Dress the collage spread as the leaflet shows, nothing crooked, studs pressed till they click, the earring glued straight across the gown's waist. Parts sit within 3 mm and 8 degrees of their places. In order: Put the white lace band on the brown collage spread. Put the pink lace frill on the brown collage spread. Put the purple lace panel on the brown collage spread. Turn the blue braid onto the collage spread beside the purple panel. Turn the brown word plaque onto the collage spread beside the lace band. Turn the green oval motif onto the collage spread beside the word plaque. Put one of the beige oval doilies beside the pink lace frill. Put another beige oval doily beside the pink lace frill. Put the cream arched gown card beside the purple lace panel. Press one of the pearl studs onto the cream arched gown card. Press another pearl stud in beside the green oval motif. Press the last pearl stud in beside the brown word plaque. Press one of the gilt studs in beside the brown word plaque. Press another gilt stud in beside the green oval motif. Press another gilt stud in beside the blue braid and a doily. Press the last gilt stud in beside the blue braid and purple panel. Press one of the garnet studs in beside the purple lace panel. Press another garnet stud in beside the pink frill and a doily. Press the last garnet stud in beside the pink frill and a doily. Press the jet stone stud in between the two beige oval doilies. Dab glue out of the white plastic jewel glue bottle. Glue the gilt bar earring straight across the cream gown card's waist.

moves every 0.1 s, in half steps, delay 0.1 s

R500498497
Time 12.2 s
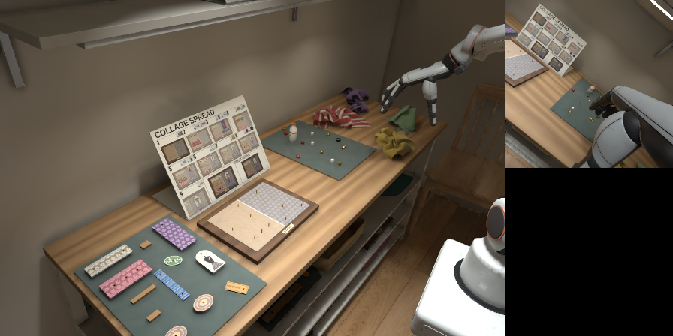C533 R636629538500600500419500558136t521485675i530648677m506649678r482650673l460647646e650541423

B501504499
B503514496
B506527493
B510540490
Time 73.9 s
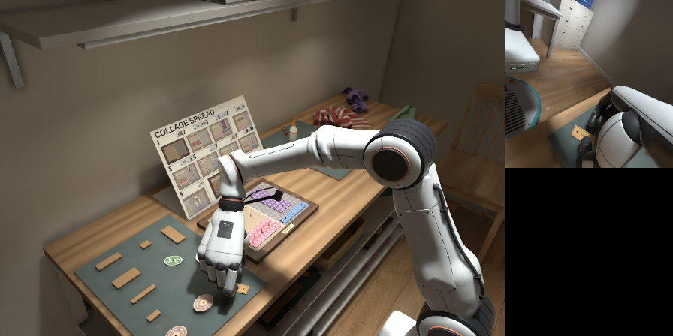C533 R496690407508600498476500403013t524542655i525591657m509562605r486557594l470556584e568580387

R503520499
R503514499
hold
R503502499
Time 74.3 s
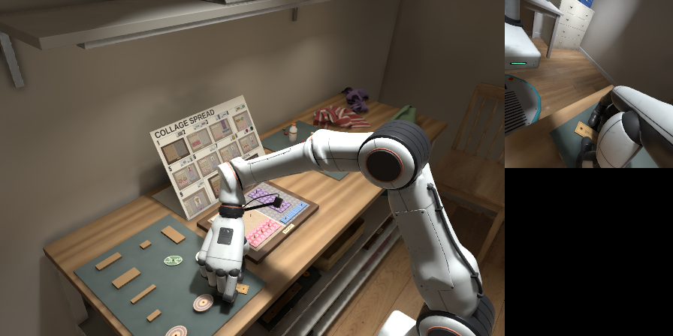C533 R496695408508600498476500403013t524542655i525591657m509562605r486557594l470556584e566581389

Ri499500500
hold
Rt500503500i500497500
R500500500t500505500i501495500
hold
Rt500504500i501495500
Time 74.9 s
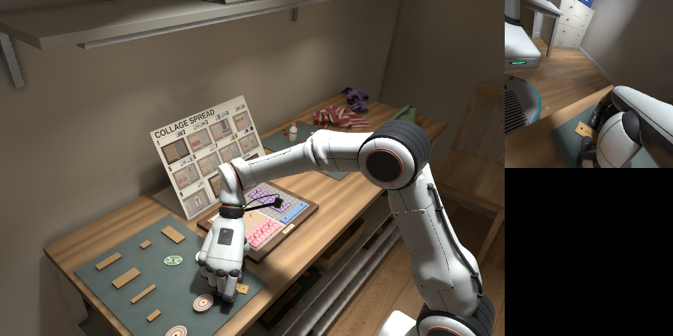C533 R496695408508600498476500403010t525544655i525588657m509562605r486557594l470556584e566581389

Rt500499499i500499499
Rt500501498i500497498m500500498r500500498l500500498
Rt500503498i500496498m500499495r500500496l501500496
Rr500500496
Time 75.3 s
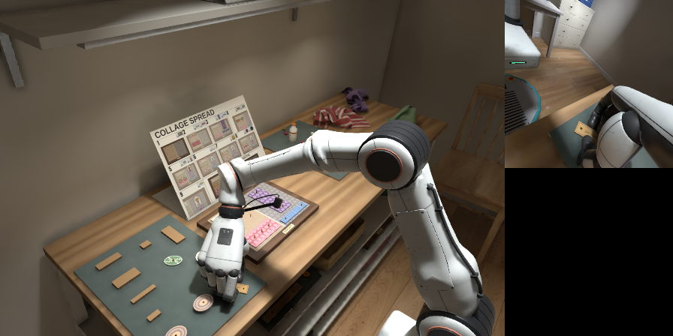C533 R496695408508600498476500403008t524545655i525586657m509562605r486557594l470556584e566581389

Rt501505499m500500495r500500496l501501496
Ri501496499m500500495r500500496l501501496
Rr500501496
Rm500500496r500501496l500501497
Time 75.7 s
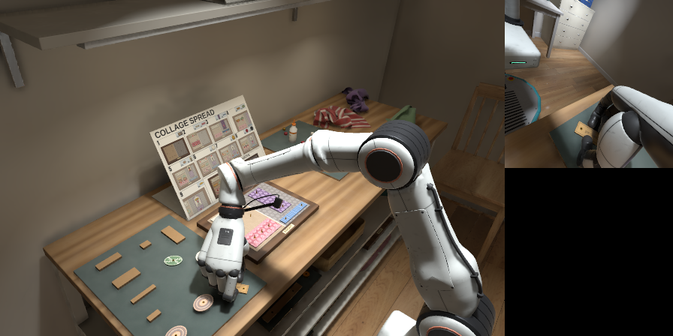C533 R496696408508600498476500403008t524545655i525586656m509561599r486557589l470556579e566581389

Rt500505498m500500496r500501496l500501497
R503494499i500495498m500500496r500501496l500501497
R502476501t500506498i500494498m500501496r500501496l500501497
R502454504500504500500t501507497m500501497
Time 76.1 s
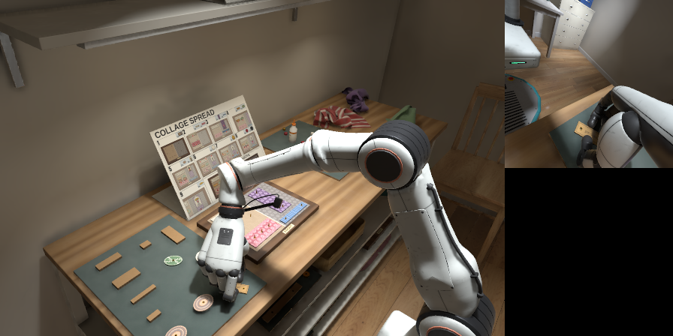C533 R496695408508600498476500403008t525545655i525586657m509561594r486558584l470558575e566581388

R503444514500516500500m500502498r499502498l500501498
R500448524500526500500m500502498l500501499
R500468532500534500500
R501490534500538500500i501493497r500502499
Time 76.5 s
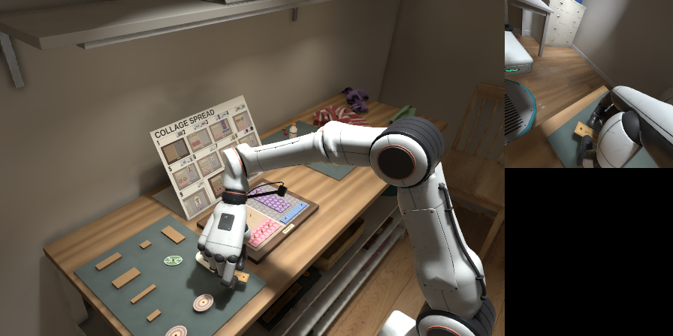C533 R496686410507600498468500405008t524545655i525586657m509563590r486559580l469559572e571578387

R501500537500538500500
R501498537499538502500
R503498536501538503500
R504500534502538501500
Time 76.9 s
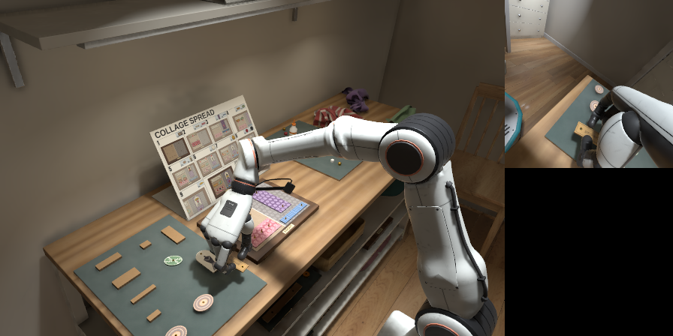C533 R495684418507600494440500420009t525545655i525586657m509564589r486561579l469559572e575577388

R502500533502536501500
R501498534502538501500
R503498536502538501500
R503500536502538501500
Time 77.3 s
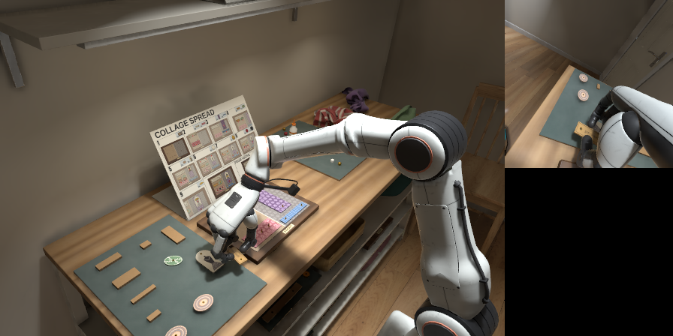C533 R495684426505600492420500440009t525545655i525586657m509564589r486561579l469559572e579575387

R503498536503538502500
R501498534503538502500
R501500534503538499500
R502500533503538499500
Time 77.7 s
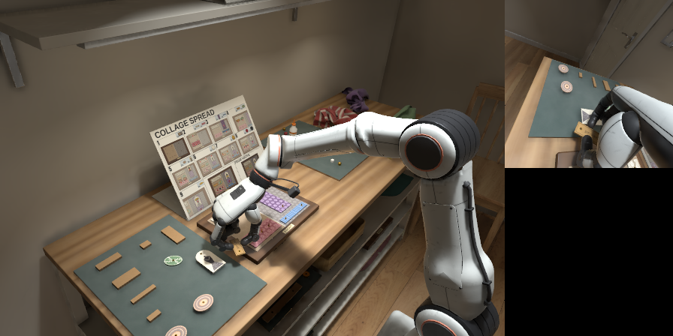C533 R495684434503600491406499466009t525545655i525586657m509564589r486561579l469559572e582574386

R502498533502538501500
R501498534502538501500
R501498534503538499500
R501498534504538501500
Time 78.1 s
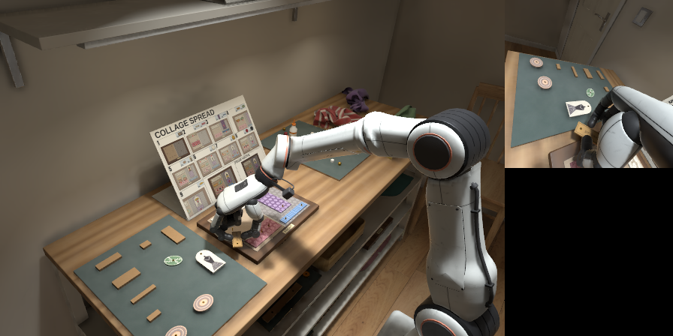C533 R495684441501600490400500494009t525545655i525586657m509564589r486561579l469559572e585573384

R502498533503538502500
R504500534502538501500
R503498536503538499500
R501500534503538499500
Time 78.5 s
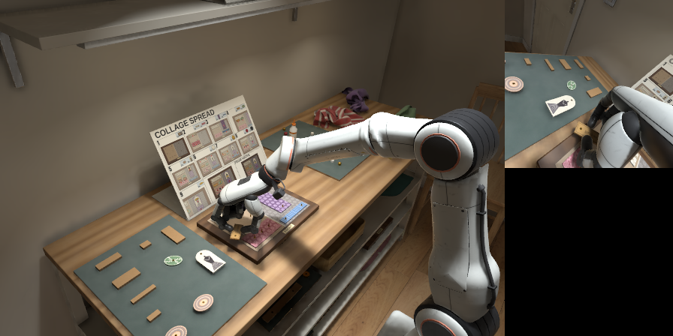C533 R495684448498600491402500519009t525545655i525586657m509564589r486561579l469559572e586572382

R500500532503538499500
R500500532503536499500
R500498532503534499500
R500502529503532499500
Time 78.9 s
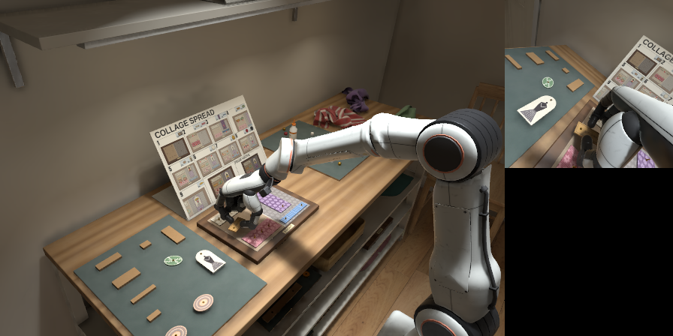C533 R495684457496600491413500549009t525545655i525586657m509564589r486561579l469559572e587571381

R499514519503524499500t500506498i501493496
R501524510503514499500
R502520504503506499500
R502506501503502499500
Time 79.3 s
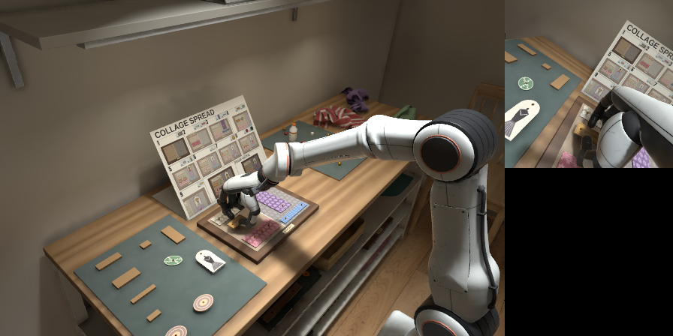C533 R494686461494600492423501564009t524545655i525586657m509564589r486561579l469559572e585572381

hold
hold
R501500498498500499500
R500502500496500499500
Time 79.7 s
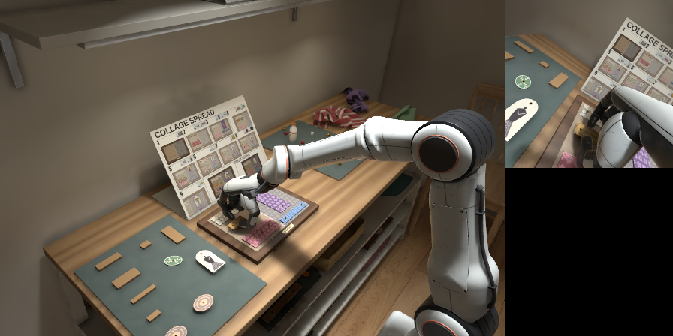C533 R494687462494600494424500565009t524544655i525585656m509564589r486561579l469559572e585572381

R502502501494500501500
R502500501494500501500
R502500501494500501500
R500502500494500501500
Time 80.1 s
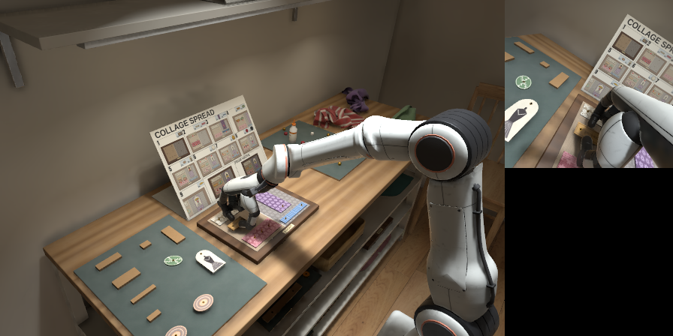C533 R494688462495599490424502565009t524544655i525585656m509564589r486561579l469559572e584572383

R501504498
R501504498
R503504499
hold
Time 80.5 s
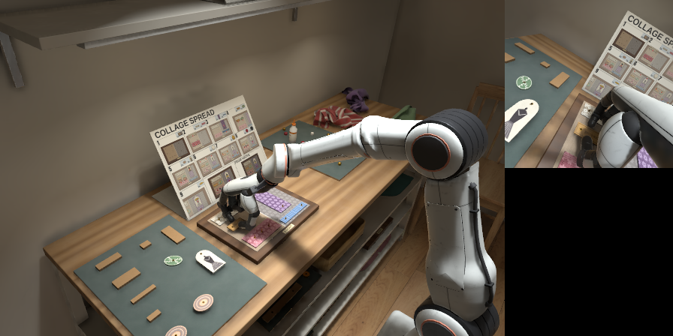C533 R494689462494599487424504565009t524544655i525585656m509564589r486561579l469559572e584573384

R501500498
R501500498
hold
hold
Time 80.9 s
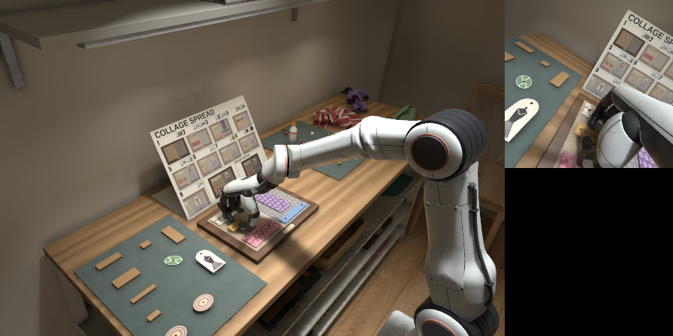C533 R494690462494599487424504565009t524544655i525585656m509564589r486561579l469559572e583573384

R503502499
R503504499
R501506498
R500506500
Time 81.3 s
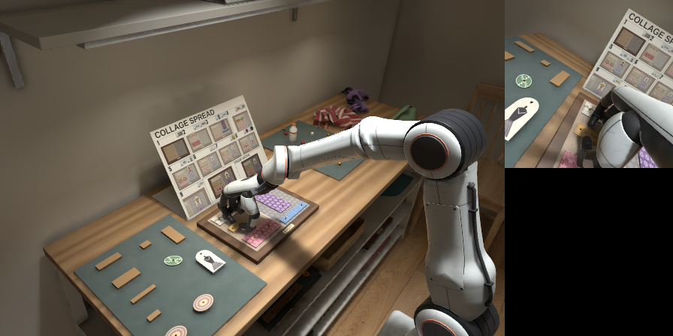C533 R494690462494599487424504565009t524544655i525585656m509564589r486561579l469559572e583573384

hold
hold
hold
Rt500504498i500497499
Rt500501500i500499500
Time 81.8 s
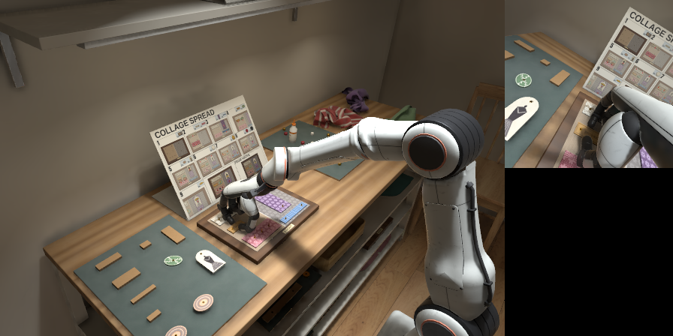C533 R494691462494599487424504565009t524544655i525585656m509564589r486561579l469559572e583573385

Rt500499500i500501500
Rt500498500i500502500
Rt500497500i500503500
Ri499504500m500499505r500499502l500499502
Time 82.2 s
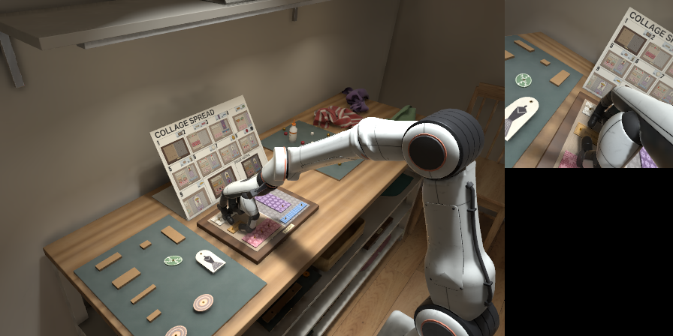C533 R494691462494599487424504565011t524543655i525587656m509564589r486561579l469559572e583573385

Rm500499508r500499506l501497508
Rt500500499m500499508r500495507l500498505
Ri500501500m500500509r500498509l501496505
Rm500499508r499501505l501498504
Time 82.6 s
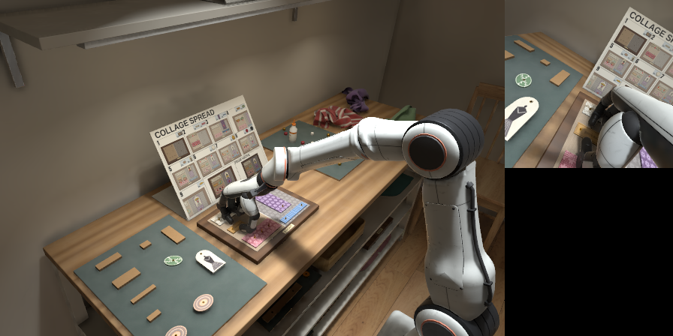C533 R494691462494599487424504565014t524542655i525590656m509563597r486558586l469557578e583573385

Rm500500503r500501505
Rm499500503r500500503
Rm499500502l501500502
Rr500499502l500500502
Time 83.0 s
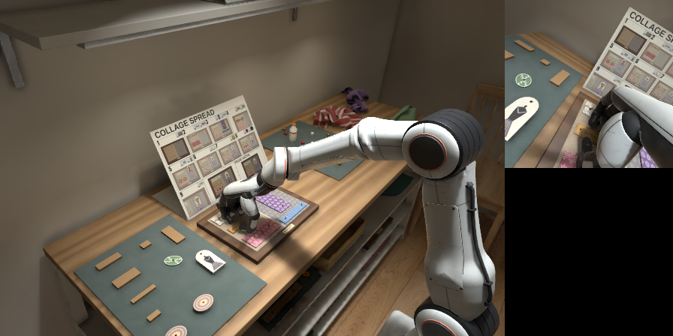C533 R494691462494599487424504565014t524542654i525591657m509562603r486558592l470555582e583573385

Rm500500502
R499488497t500496500i499504500l500501502
R496468492500504500500
R484460484500510500500
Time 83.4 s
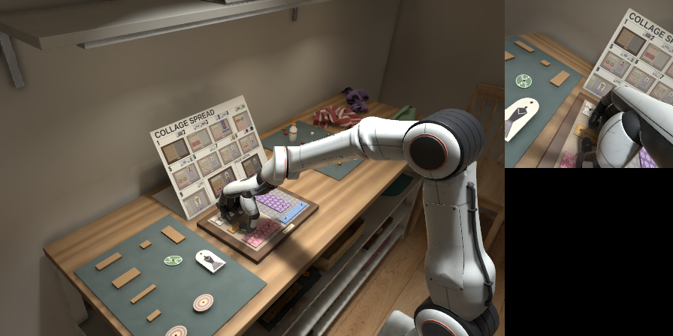C533 R494690462494599487425504566016t524540654i524593657m509562605r486557594l470555584e583573385

R472472474501516498500
R462486467501518498500
R456490465503520499500
R456492465503520499500
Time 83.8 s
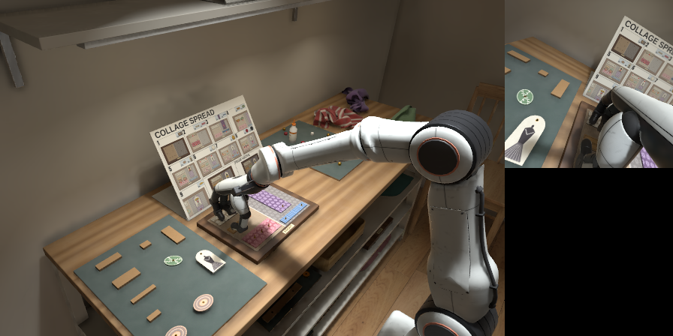C533 R487685456493599489433504574019t524538654i524595657m509562605r486557594l470556585e583572380

R457496464503520499500
R457498464503522499500
R452498460503524499500
R447498457503526499500
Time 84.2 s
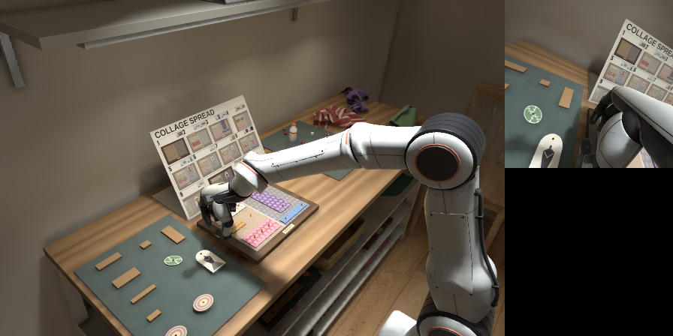C533 R477684449492599492446503584019t524538654i524595657m509562605r486557594l470556585e580572377

R441500451503530499500
R435498446504534498500
R431498444504534498500
R435498446504532498500
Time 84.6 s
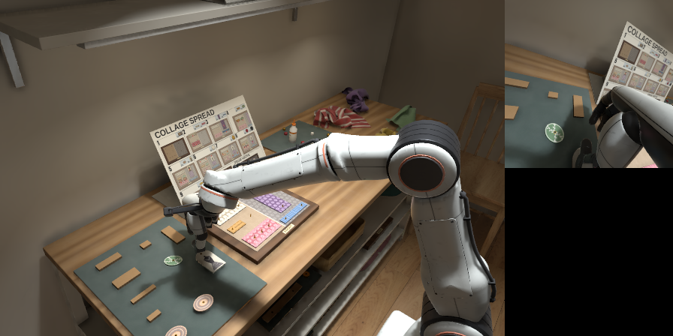C533 R463684438491600496468501595019t524538654i524595657m509562605r486557594l470556585e571575375

R447506457503526499500
R462514470501518498500
R481516482500510500500
hold
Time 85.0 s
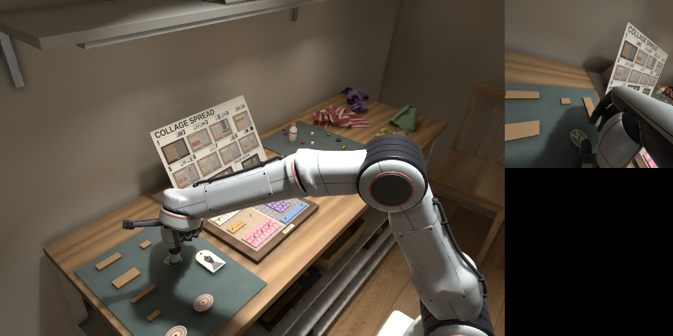C533 R453685430492600499485500599019t524538654i524595657m509562605r486557594l470556585e559580373

hold
hold
hold
R502514501
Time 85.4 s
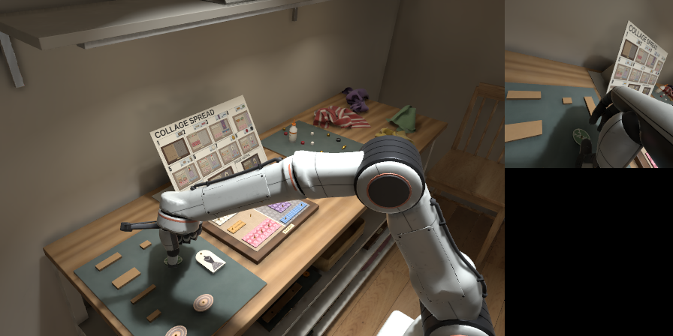C533 R452686429492600499486499599019t524538654i524595657m509562605r486557594l470556585e558581372

R502530501500502500500
R504534501
R503526499500502500500
R503520499
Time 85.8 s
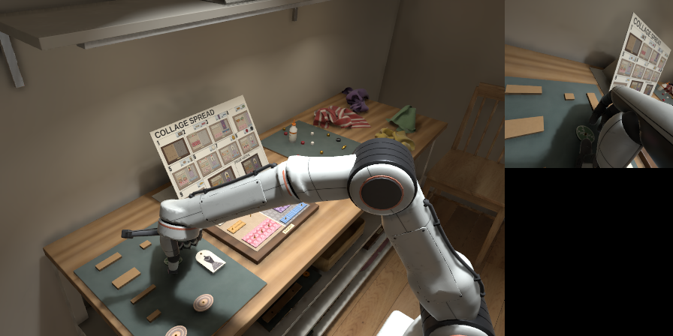C533 R452693429492600499487500599019t524538654i524595657m509562605r486557594l470556585e556582373

R502516501
hold
R503500499i500501500
hold
hold
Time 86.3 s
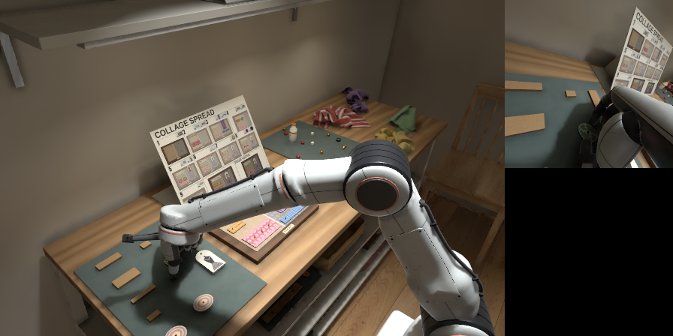C533 R452695430492600499487500599019t524538654i524595656m509562605r486557594l470556585e555583373

Rt500504500i500498500
Rt500505501i500496501
Rt500505500
Ri500496500
Rt500498500i500499500
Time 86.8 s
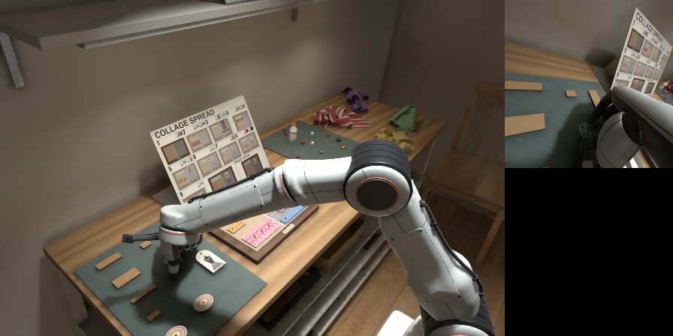C533 R452695430492600499487500599014t524542655i524593656m509562605r486557594l470556585e555583373

Rt500500499i500497499m500500498r500500498l501500498
Rt500501499m500499495r500500496l501500496
Rt501503499i501496499r500500496
Rm500500495r500500496l501501496
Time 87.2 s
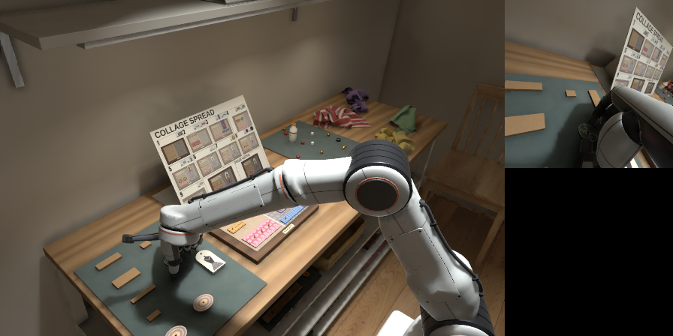C533 R452695429492600499487500599015t524541654i524592656m509562603r486557592l470556583e555583373

Rm500500495r500500496l501501496
Rr500500496
R502496501m500500496r500501496l500501497
R503476502m500501497
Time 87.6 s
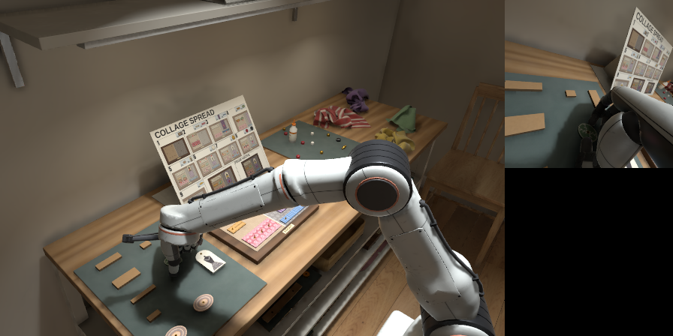C533 R452695429492600499487500599014t524541654i525591656m509561596r486557586l470557578e555583373

R510454507500496500500t500504499m500501499r499502498
R532442524500488500500t500505499i500496499m500501499
R555448544500480500500t500505498i500495498m500501499r499502498l500501499
R571468560499474502500t500506498m500501497r500502498l500501498
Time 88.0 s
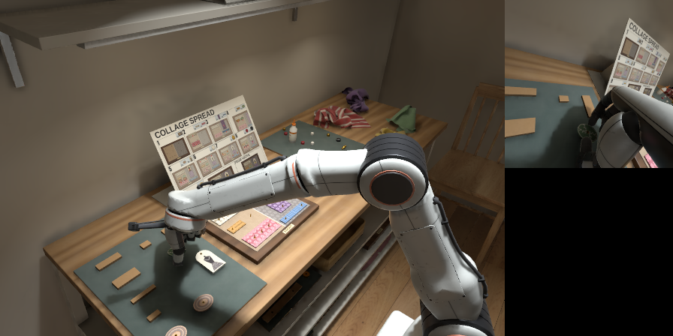C533 R455688432492600499483499599014t525541655i525591656m509562594r486559584l470558576e560580373

R580488568499470502500i501494498m500501497r500501497l500501497
R585496571500466500500m500500497r500501497
R582496567500468500500
R575496560500472500500
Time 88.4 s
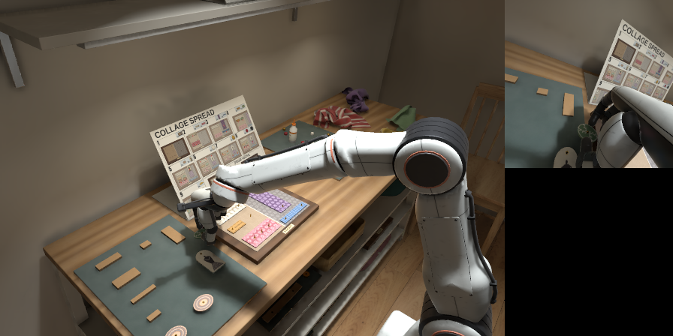C533 R473684447493600497458500591015t524541655i524591657m509564591r486560581l469559573e574574376

R565498554500476500500
R559498549500478500500m500501499r499501499l500501499
R555498544500480500500
R551498542500482500500
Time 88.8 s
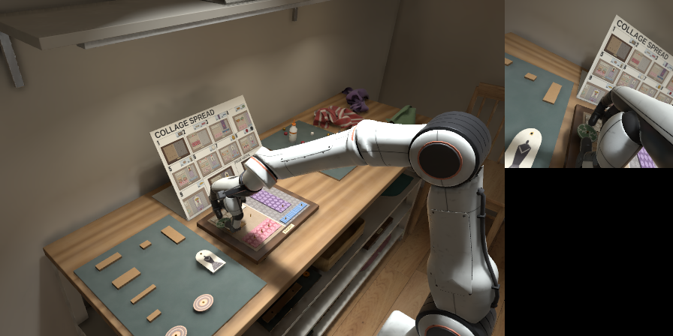C533 R487684459494600495442500582015t524541655i524591657m509564590r486561580l469559573e582572378

R548498540500482500500
R550498541500482500500
R550500541500480500500
R550502541500480500500
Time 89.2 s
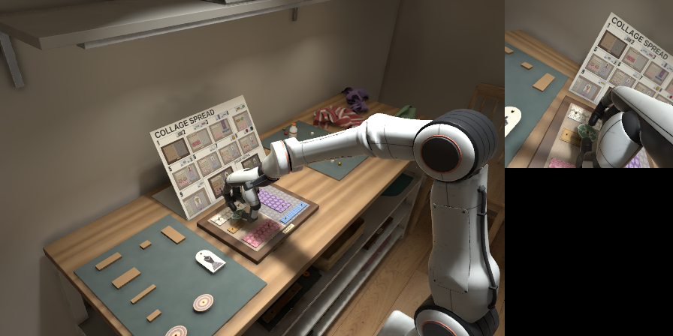C533 R497684468494600494431500573015t524541655i524591657m509564589r485561580l468560572e586572381

R543508533502484501500
R530520523502490501500
R517522511500494500500
hold
